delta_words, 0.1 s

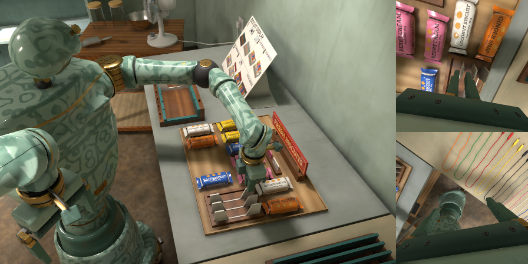R -270 525 313, 0 100 0, -46 0 -89, 110. L 135 756 597, 0 100 -1, 20 -1 -98, 14. Base. Camera 838, -2 66 75, 100 3 0

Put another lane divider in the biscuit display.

R right 0 L down 18 tipaway 0 B500500500
